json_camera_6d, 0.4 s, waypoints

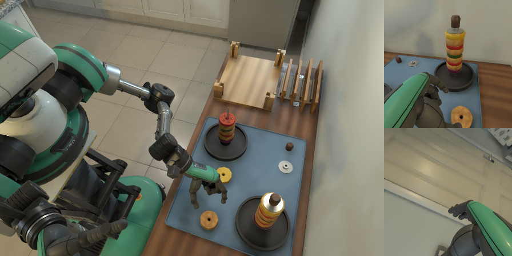R -104 192 356, 97 -12 -20, 1 87 -49, 96, tips 15 -12 123, 21 106 124, 4 106 125, -13 107 122, -28 104 102. L 53 218 781, 14 93 35, -98 17 -6, 43, tips 15 -7 124, 15 -86 125, 6 -44 74, -10 -40 66, -21 -39 60. Base. Camera 855, -6 -58 -82
{"right": {"position": [-0.104, 0.192, 0.356], "rotation": [-0.230, -0.470, -0.852, 0.013, 0.874, -0.486], "gripper": 0.096, "thumb": [0.015, -0.012, 0.123], "index": [0.021, 0.106, 0.124], "middle": [0.004, 0.106, 0.125], "ring": [-0.013, 0.107, 0.122], "little": [-0.028, 0.104, 0.102]}, "left": {"position": [0.053, 0.218, 0.781], "rotation": [0.113, 0.339, -0.934, -0.984, 0.169, -0.057], "gripper": 0.043, "thumb": [0.015, -0.007, 0.124], "index": [0.015, -0.086, 0.125], "middle": [0.006, -0.044, 0.074], "ring": [-0.010, -0.040, 0.066], "little": [-0.021, -0.039, 0.060]}, "base": [0.000, 0.000, 0.000]}

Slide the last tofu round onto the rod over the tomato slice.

{"right": {"position": [-0.104, 0.191, 0.356], "rotation": [-0.230, -0.470, -0.852, 0.014, 0.874, -0.486], "gripper": 0.096, "thumb": [0.015, -0.012, 0.123], "index": [0.021, 0.106, 0.124], "middle": [0.004, 0.106, 0.125], "ring": [-0.013, 0.107, 0.122], "little": [-0.028, 0.104, 0.102]}, "left": {"position": [0.049, 0.257, 0.788], "rotation": [0.110, 0.333, -0.937, -0.983, 0.174, -0.054], "gripper": 0.043, "thumb": [0.015, -0.007, 0.124], "index": [0.015, -0.086, 0.125], "middle": [0.006, -0.044, 0.074], "ring": [-0.010, -0.041, 0.065], "little": [-0.021, -0.039, 0.060]}, "base": [0.000, 0.000, 0.000]}
